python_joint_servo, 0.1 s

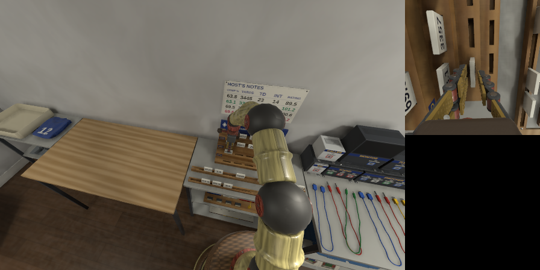R joints 4 35 29 72 -1 41 104, 706 -52 117, 3 -1 -100, -95 30 -3, 20. Torso joints 281. Base. Camera 61 185 991, 67 -5 -74, -8 -100 0
arm.servo_j([0.074, 0.618, 0.510, 1.259, -0.018, 0.720, 1.811])
arm.gripper.move(0.020)
torso.move(0.281)
base.move(0.000, 0.000, 0.000)

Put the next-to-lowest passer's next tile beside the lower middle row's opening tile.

arm.servo_j([0.052, 0.506, 0.517, 1.345, -0.012, 0.747, 1.828])
